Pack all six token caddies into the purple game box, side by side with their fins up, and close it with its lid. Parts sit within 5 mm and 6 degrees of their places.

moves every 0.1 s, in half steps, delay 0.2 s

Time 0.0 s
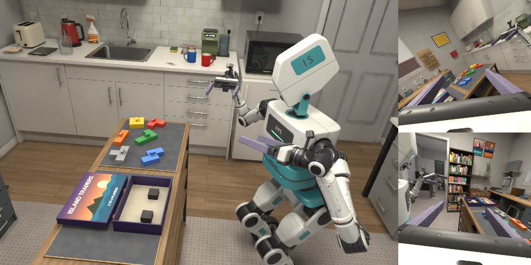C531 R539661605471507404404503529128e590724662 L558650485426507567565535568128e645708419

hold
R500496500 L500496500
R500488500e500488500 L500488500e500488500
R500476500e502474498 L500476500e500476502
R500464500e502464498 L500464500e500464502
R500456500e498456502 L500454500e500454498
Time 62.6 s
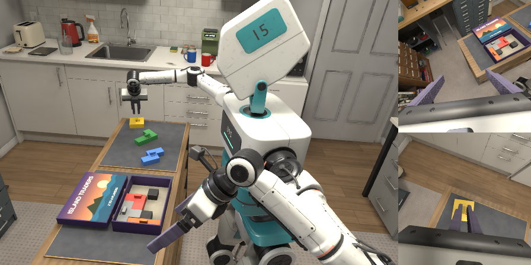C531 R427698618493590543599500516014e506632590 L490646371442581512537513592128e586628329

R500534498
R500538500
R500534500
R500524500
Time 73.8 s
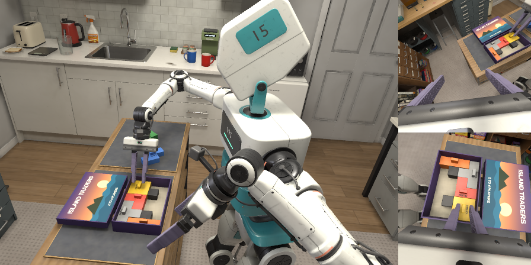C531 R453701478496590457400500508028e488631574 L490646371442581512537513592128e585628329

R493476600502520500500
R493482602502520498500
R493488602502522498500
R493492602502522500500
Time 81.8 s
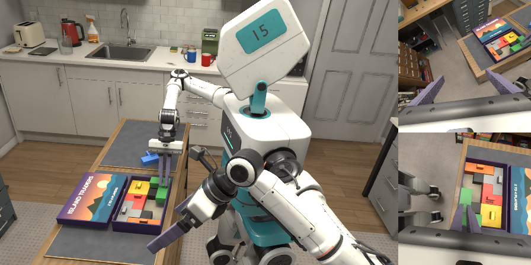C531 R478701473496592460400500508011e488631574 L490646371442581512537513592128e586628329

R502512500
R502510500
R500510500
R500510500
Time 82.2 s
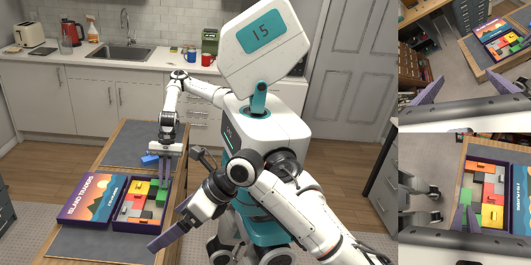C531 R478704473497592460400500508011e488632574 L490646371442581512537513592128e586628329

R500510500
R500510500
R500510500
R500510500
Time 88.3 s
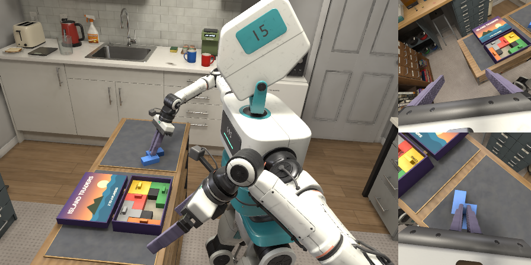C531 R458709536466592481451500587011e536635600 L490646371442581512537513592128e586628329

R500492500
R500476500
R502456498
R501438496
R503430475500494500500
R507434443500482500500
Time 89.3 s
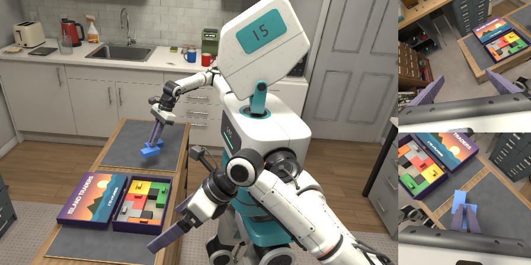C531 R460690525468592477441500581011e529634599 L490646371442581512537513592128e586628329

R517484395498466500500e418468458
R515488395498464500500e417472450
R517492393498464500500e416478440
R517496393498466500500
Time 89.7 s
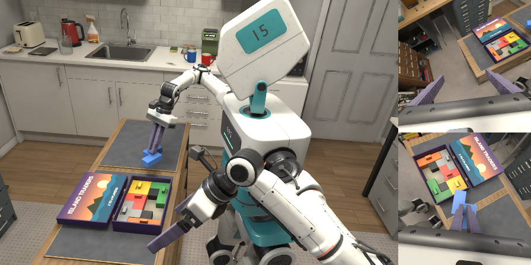C531 R463685503475592470422499563011e510628591 L490646371442581512537513592128e586628329

R517498395498466500500
R517500395500466500500
R517506395500466500500
R517510395498466500500e443492415
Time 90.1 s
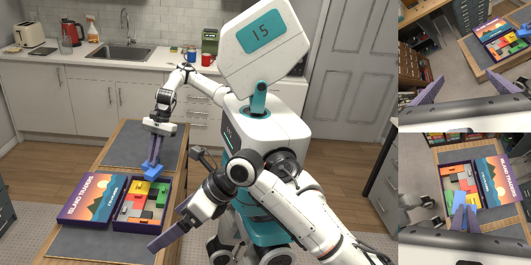C531 R467684479484592465408500540011e491624577 L490646371442581512537513592128e586628329

R516518407498470500500
R515528426498474500500
R508536451498482500500
R501534480
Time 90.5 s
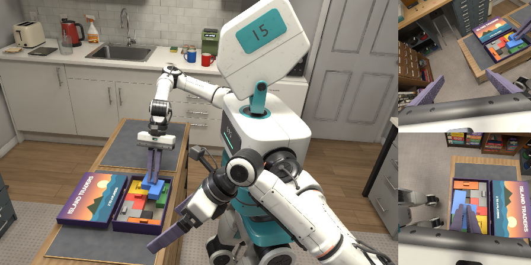C531 R470686459493592462402500519011e478623558 L490646371442581512537513592128e586628329

R500528498
R500518502
R498508500
R500504500
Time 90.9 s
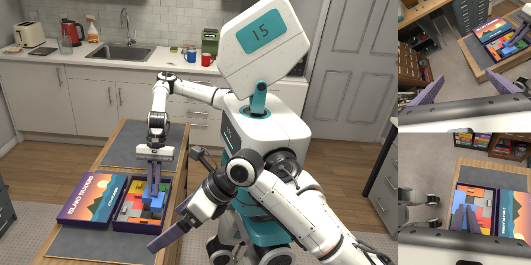C531 R471694450497592461400500508011e475627552 L490646371442581512537513592128e586628329

hold
R500500502
hold
hold
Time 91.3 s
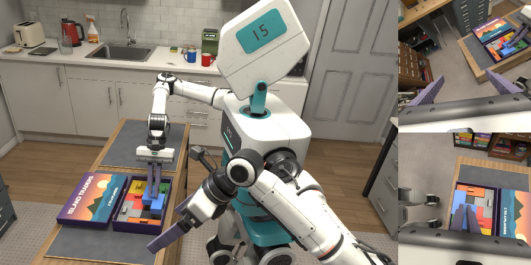C531 R471695450497592461400500508011e475627552 L490646371442581512537513592128e586628329

hold
R500502500
R500506500
R500510500
R502512500
R502510500
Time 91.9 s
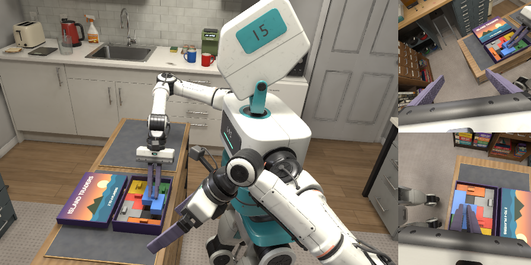C531 R471696450497592461400500508011e475628552 L490646371442581512537513592128e586628329

R502510500
R502510500
R500510500
R500508500
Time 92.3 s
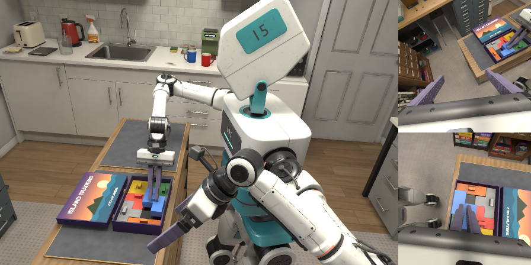C531 R472699450497592461400500508011e475629552 L490646371442581512537513592128e586628329

hold
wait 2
R500502500
R500506500
R500508500500502500500
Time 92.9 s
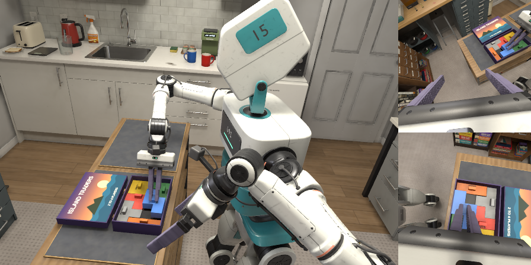C531 R472700450497592461400500508011e474630552 L490646371442581512537513592128e586628329

R500508500
R500510500
R500510500
R500508500
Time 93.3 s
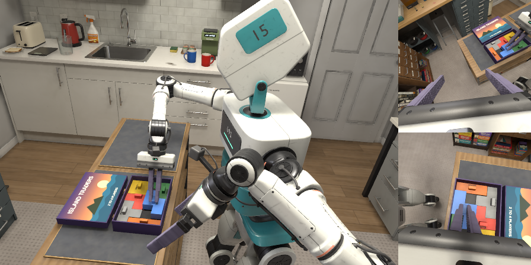C531 R472701450496592461400500509011e474631551 L490646371442581512537513592128e586628329

R500508500
R500510500
R500510500
R500510500
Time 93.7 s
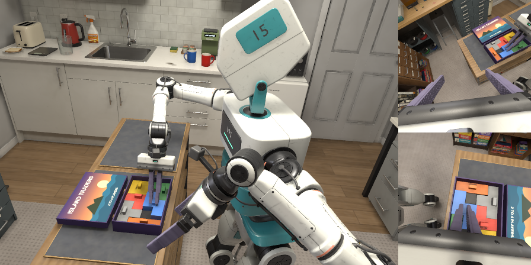C531 R472704450496592461400500509011e474632551 L490646371442581512537513592128e586628329

R500508500
R500508500
R500510500
R500510500
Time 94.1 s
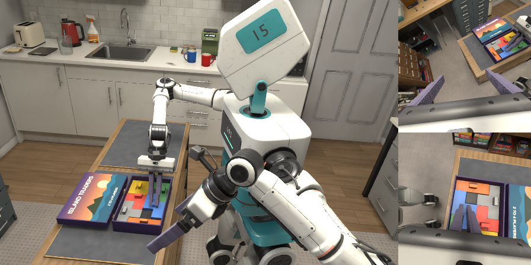C531 R472706450496592461400500509011e474633551 L490646371442581512537513592128e586628329

R500510500
hold
R500502500
hold
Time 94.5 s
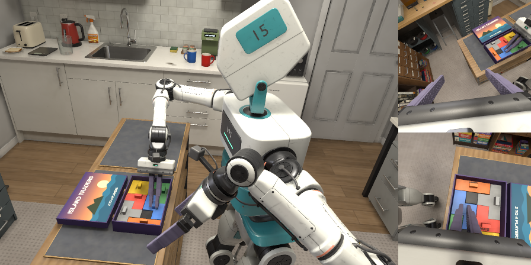C531 R472708450496592461400500509011e474634551 L490646371442581512537513592128e586628329

hold
R500502500500500500517
hold
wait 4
R502494500
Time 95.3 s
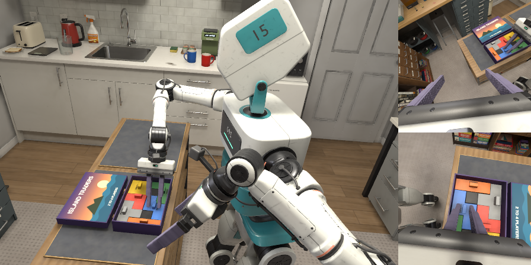C531 R471708450496592461400500509028e474634551 L490646371442581512537513592128e586628329

R502484500
R500468500e501480504
R498456500e502470502 Le498500500
R500450500
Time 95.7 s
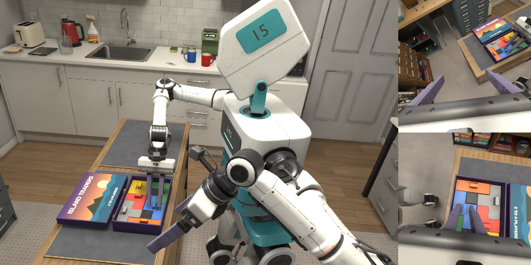C531 R472707450496592461400500509028e474634551 L490646371442581512537513592128e586628329

R500452500
R500460500
R500474500
R500486500
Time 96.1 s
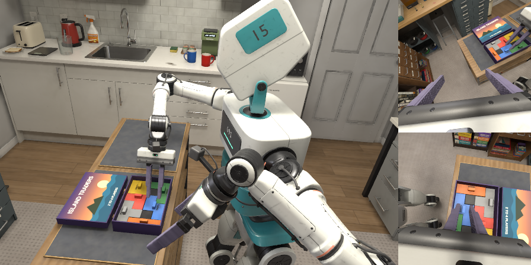C531 R472696450496592461400500509028e475628552 L490646371442581512537513592128e586628329

hold
hold
hold
R495500505500504500472 L491502507500500498460
R489498511500512500500 L480502517500498498460
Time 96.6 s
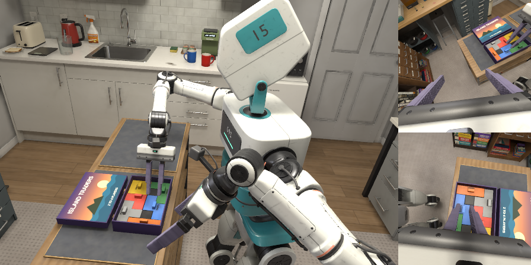C531 R472693450496592461400500509028e475626552 L490646371442581512537513592128e586628329

R484498518500518500500 L467506524502496498460e392564492
R481496525498524500500 L460508533502494498500e386546505
R476494529498530500500 L453510542501492496500e381534513
R472496534500536500500 L444514548499492496460e390516520
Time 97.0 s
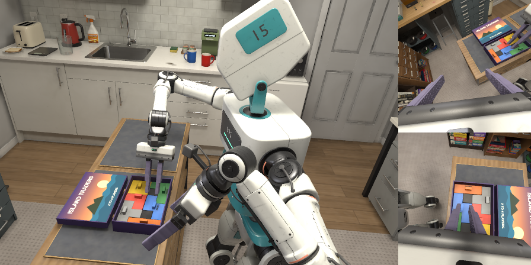C531 R470693453493592461401500517014e476626554 L486647374443581512536512592128e570638328

R468496536500538500500 L442518550499492496460e410500522
R471496538500536500500 L444522550501492496460e428490521
R471496538498536500500 L444524548501492496460e433492525
R471496538498536502500 L444526548501494496470e435496528
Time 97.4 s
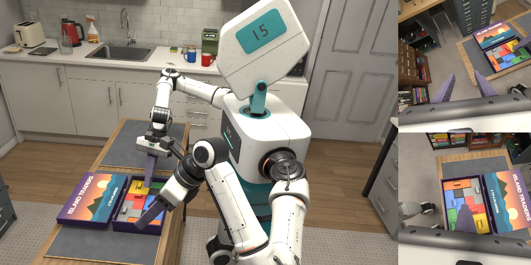C531 R464691460483592464409500542000e479625559 L474650384445583509531510595049e546641332

R471496538500536502500 L444528548503494496500e438506532
R471496538500536500500 L445528545504492498500
R471498538500536500500 L445532545502492498500
R471498540500538502500 L446534547502492498500
